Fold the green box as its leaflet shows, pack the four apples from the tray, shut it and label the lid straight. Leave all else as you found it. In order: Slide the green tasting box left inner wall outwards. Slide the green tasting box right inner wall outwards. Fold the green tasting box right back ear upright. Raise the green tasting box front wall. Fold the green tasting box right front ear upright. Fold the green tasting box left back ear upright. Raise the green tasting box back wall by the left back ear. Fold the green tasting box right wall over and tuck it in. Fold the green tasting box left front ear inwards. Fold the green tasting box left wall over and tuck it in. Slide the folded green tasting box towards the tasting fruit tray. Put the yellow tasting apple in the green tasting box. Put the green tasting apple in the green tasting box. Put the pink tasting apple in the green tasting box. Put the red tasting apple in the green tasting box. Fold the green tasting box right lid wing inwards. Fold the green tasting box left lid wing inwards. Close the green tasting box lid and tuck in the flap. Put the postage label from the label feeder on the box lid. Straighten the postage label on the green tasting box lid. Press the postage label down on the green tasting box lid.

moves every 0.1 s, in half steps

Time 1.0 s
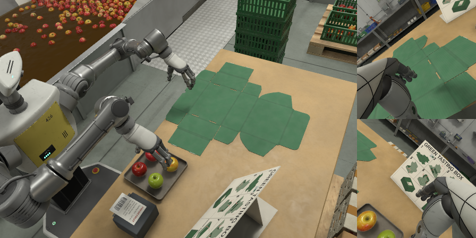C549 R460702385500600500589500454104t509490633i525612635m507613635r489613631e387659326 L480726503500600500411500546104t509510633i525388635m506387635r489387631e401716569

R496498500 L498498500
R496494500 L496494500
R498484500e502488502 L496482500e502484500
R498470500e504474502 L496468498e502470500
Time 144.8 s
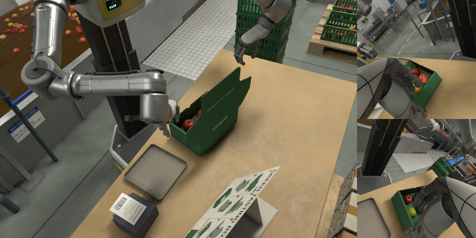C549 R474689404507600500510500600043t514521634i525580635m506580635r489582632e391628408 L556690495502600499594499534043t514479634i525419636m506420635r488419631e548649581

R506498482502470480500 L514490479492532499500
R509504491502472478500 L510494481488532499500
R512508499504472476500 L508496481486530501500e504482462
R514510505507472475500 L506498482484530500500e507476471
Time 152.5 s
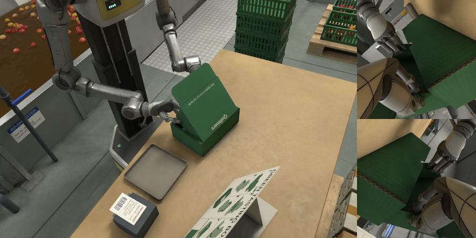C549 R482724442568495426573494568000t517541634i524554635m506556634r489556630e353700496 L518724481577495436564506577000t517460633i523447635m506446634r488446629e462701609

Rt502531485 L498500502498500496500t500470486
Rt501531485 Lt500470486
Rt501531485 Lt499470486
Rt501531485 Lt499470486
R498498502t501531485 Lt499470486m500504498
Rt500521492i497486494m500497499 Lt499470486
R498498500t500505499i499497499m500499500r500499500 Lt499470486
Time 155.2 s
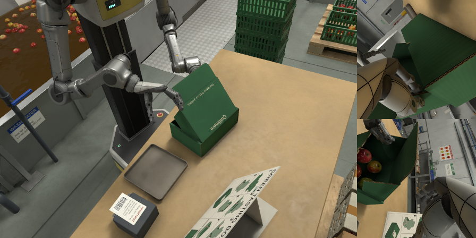C549 R472690423533576443593485534101t509492634i525609636m506609635r488609632e363695467 L518724481577494436564505577000t517460633i523448635m507446634r488446629e463701609

R542454498532520505500i500504499 Lt497471487
R542460502532522505500 Lt497471487
R543466508530524503500m500501500 Lt496471487
R543474512528524503500 Lt496471487
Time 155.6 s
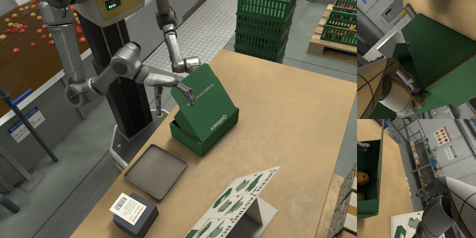C549 R481682423522588458597482515104t509490633i525613635m506612635r488613631e383694462 L518724481577494436564505577000t517460633i523448635m507446634r488446629e462701609

R543478516526526503500 Lt496471487i496519490
R544484520524528502500e572490503 Lt496471487
R544490526522530502500e557486496 Lt496471487i496518490
R543498530520530502500e547486493 Lt496471487i495517491m499502499
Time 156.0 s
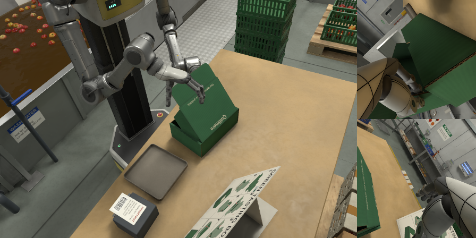C549 R490679428513595472598484492104t509490633i525613635m506613635r488613631e398692462 L518724481577494436564506577000t517461633i525448635m507446634r488446629e462701609

R543502532518532502500e543486494 Lt496471487
R544508539518532502500e539484492 Lt496471487
R544512541518534502500e535482489 Lt496471487i495516492
R544516543516534502500e535482487 Lt496471487r501502499
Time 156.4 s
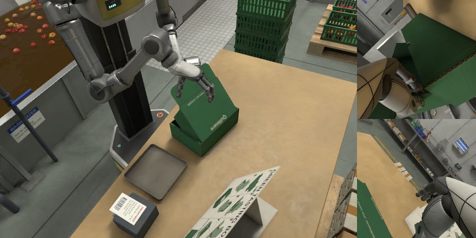C549 R500681436506598483594488467104t509490633i525613635m506613635r488613631e406689461 L518724481577493436564506577000t517461633i525448635m506446634r488446629e462701609

R544516543516536502500e539480488 Lt496471487i495517491
R544514543516536502500e543476488 Lt496472487i496519490
R544514543516534502500e543474490 Lt496472487
R542518544516534502500e543474492 Lt495472487
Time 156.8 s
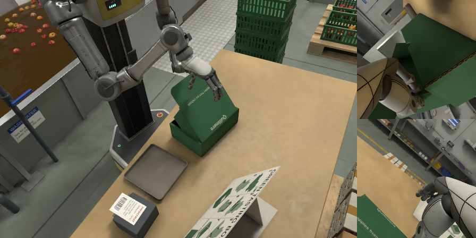C549 R509685445501600493582495443104t509490633i525613635m506613635r488613631e415684459 L518724481577493436564506577000t517460633i524447635m506446634r489446629e462701609

R532520541514530501500e535478491 Lt495472487i496519490
R509522535510518501500e509488487 Lt495472487
R489522527504508498500e487498485 Lt495472487
R484514515e485502488 Lt495472487i496518490
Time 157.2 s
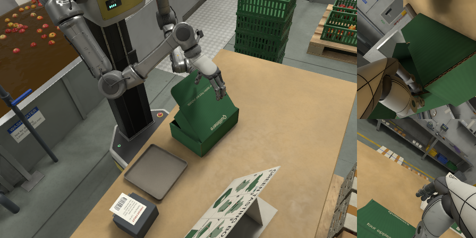C549 R513690453500600500572500431104t509490633i525613635m506613635r488613631e418681456 L519724481577493436564506577000t517461633i524448635m506446634r489446629e462701609

Lt495472487
Lt495472487
Lt495472487i496519490
Lt495472487
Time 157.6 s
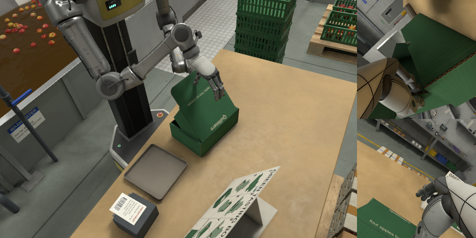C549 R512691453500600500572500431104t509490633i525613635m506613635r488613631e417681456 L518724481577493436564506577000t517461633i524448634m506446634r489446629e462701609

Lt495472487r500503499
R496500500 Lt495472488i496518491
R496500498 Lt495472488
Lt495472487
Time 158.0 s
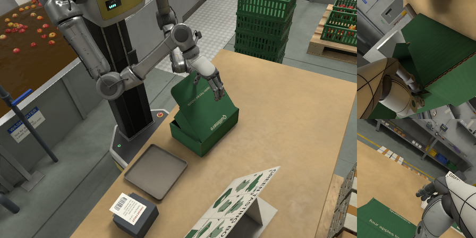C549 R512691453500600500572500431104t509490633i525613635m506613635r488613631e417682456 L518724481577493436564506577000t517461633i524448635m506446634r489446629e462701609

R498498500 Lt494472487i496519490
Lt494472488m501501500r499503498
Lt497476490i496517491
Lt497488496i498508497m500501500r500501499
L498498502t500500499i499500500m499500500r501500500
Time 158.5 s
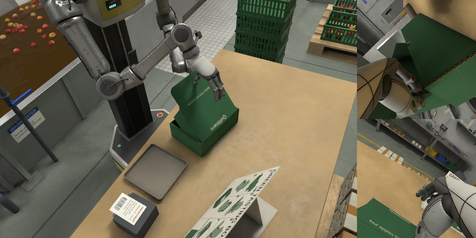C549 R512691453500600500572500431104t509490633i525613635m506613635r488613631e417682456 L518724481577493436564506577000t517462634i524448635m506446635r489446629e462701609

L486500515t500500499i499499500m500499500r501499500
L471502531i500499500m500498500r500499500
L457500550502498502500t500499500i500498500r500498500
R496498502500500500500 L454496562505496507500t500501500i500498500m499497500r500497500
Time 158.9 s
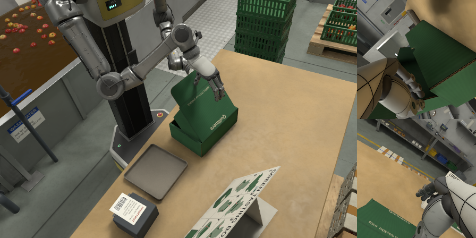C549 R512691453500600500572500431104t509490633i525613635m506613635r488613631e417682456 L512724489578495437563505577002t516463633i524446635m506444635r489445629e457699615

R496498502 L472488560513494511500t499504500i500493500m499493500r500493501
L499480548520490518500t499508500i500485501m500488500r500489502
R487516513e485498486 L518472538526488523500t498510501i501484501m501486501r500489501
R467542531502500502500e463508486 L525470537528488525500t498511501i501485501m501487501r500489501
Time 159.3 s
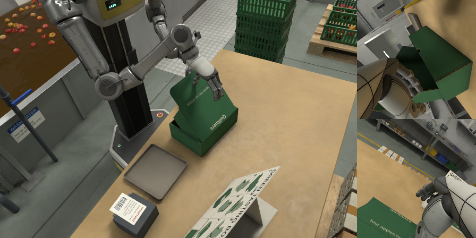C549 R510693455500600500572500431104t509491633i525613635m506613635r488613631e416681455 L513721499581516443557501582026t515472634i524430636m506430635r489432630e447696623

R454560542e451524503 L525470535528488525500t498511500i501488500m501488500r500488501e470498495
R451564545504500502500t500498499 L525472533527486527500t498511500i500488500m500489500r500488501e476504482
R453566544506500505500 L530474523527488527500t498511500i500489500m500489500r500487500e509510475
R458570538506500505500 L539478512525488529500t498511500i500489500m500489500r500487500e555516475
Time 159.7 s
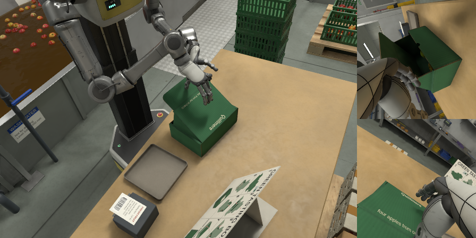C549 R501707464497600503572504431104t509491633i525613635m506613635r488613631e406687457 L519717505579541456551495586055t513486634i525415636m507416635r489417631e445696621

R465572533 L551486495523490530500t498511500i500489500m500489500r499487500e596520469
R471574531t500497499e454530534 L561488476521490530500t498511500i500489500m499487500r499488500e613522451
R473572525498500498500e454528538 L568494459521492532500t498511500i500489500m500488500r500488500e620518427
R474568522494500495500 L574498445519494536500t498511500i500489500m500489500r500489500e622512410
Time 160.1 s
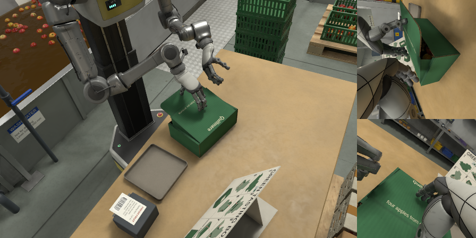C549 R495722470497600503572504431104t509489632i525613635m506613635r488613631e396693464 L532717500570564468547493588084t510501634i525401636m506400635r489400631e466700612

R478558516489500489500 L573500433516494538500t498510499i500490500m500490500r500489500
R483548512482500482500 L566504422517496536500t499507499i500491500m500490500r500490500
R489536507478500476500t500501500 L550504417517498536500i500493499m500492500r500492500
R494526503475500471500t500502500 L533502413515500536500
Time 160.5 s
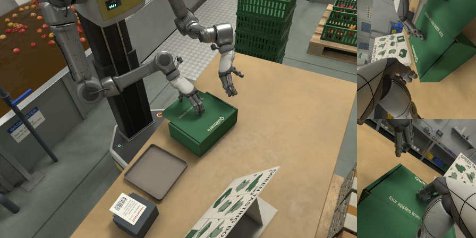C549 R493731471510599490572486432104t509489632i525613635m506613635r488613631e387696468 L544719484550584479546494588104t509510633i525389635m506388636r489388632e490699590

R498524500473500469500t501504501 L513502407515504536500t500501500e568470384
R500524496473500469500t501506501 L494504403515506534500
R496510502487500485500 L476504397515508532500e549460388
R485488513507500507500 L464504394515508532500e556450399
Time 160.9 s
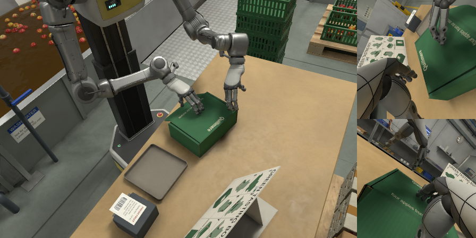C549 R493734471523595478569468435104t509493633i525613635m506613635r488613631e380698471 L542721463528595487551496586104t509510633i525388635m506388636r489387632e503691566

R471482525t500503501 L456504393515510534500e562438402
R460492538500500500500 L456506397515510534500e554428399
R465504533485500484500 L458522413511508527500e543432412
R480512516476500476500 L464542438506506519500e529444435
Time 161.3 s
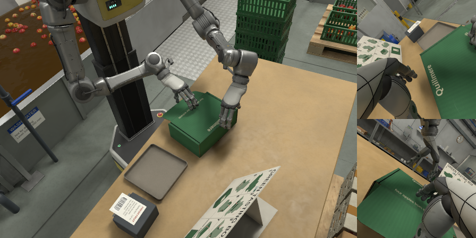C549 R486733477526593476568464436101t510496634i525613635m506613635r488613631e375699474 L532725443506600497557499582104t509510633i525388635m506387636r489387632e514678546

R493516505482500480500t500499500 L477558470503502510500e512468461
R500508500491500491500 L491560491e496490480
R502502498 L496544504498500502500
Rt500501500 L497520506
